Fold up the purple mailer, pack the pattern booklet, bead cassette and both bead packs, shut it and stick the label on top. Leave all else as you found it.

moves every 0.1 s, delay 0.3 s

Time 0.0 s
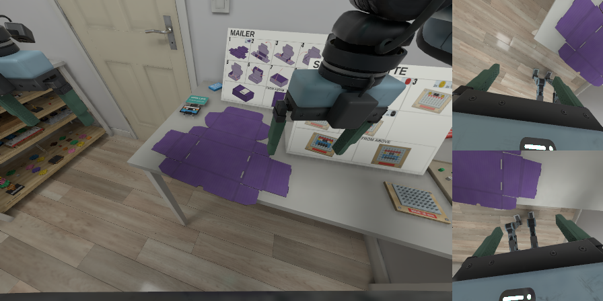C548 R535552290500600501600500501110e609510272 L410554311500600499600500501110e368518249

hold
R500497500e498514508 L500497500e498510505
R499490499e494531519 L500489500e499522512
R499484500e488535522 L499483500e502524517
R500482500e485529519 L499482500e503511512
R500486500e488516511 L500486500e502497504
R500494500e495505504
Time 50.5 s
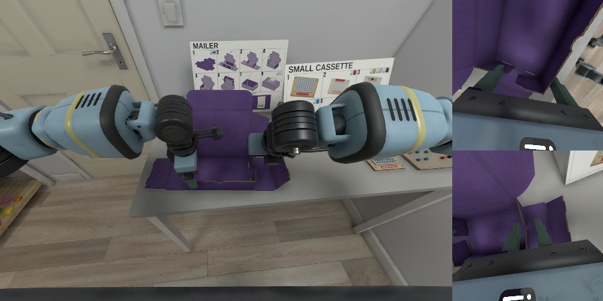C548 R522591321499586550600501501030e599536286 L474601312498599514513514402095e401544285

hold
R499511507499500500500
R499522514
R499526517499500500500
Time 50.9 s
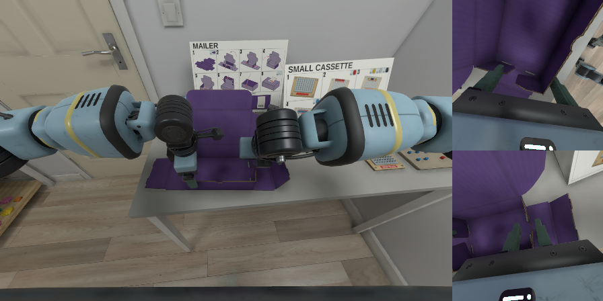C548 R521591321500586551600500501030e598536286 L474601312498599514513514402095e400544285

R499524515
R499514509
hold
hold
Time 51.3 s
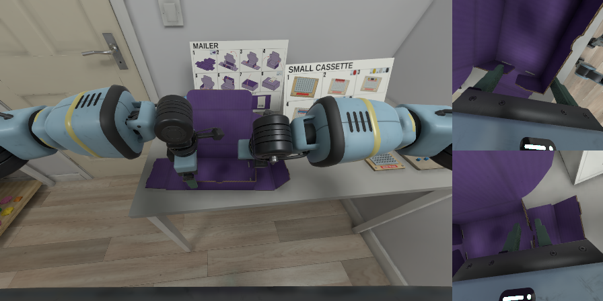C548 R521599326500587550600500501030e597541287 L474601312498599514513514402095e400544285

R500500500500500500496
hold
R500500500500500500496
hold
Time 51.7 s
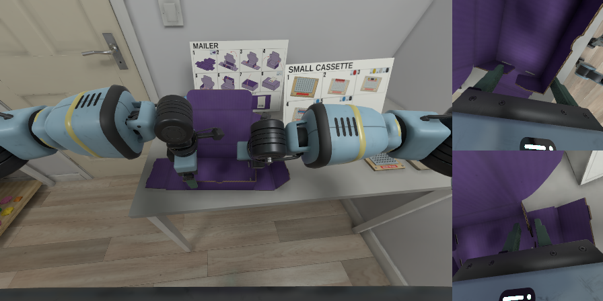C548 R521602328500587550600500501029e596543287 L474601312498599514513514402095e400544285

R500500501500500500496
hold
R500500500500500500496
hold
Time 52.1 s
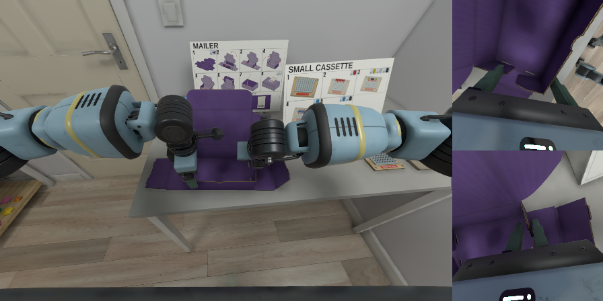C548 R521602328500587550600500501018e596543287 L474601312498599514513514402095e400544285

R500500500500500500496
hold
R500500500500500500497
hold
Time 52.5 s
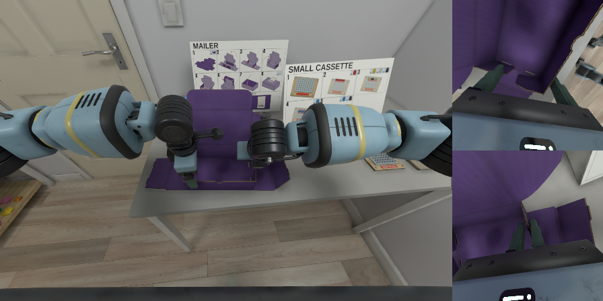C548 R521602328500587550600500501010e596543287 L474601312498599514513514402095e400544285

R500500500500500500497
hold
hold
R500500500500500500505
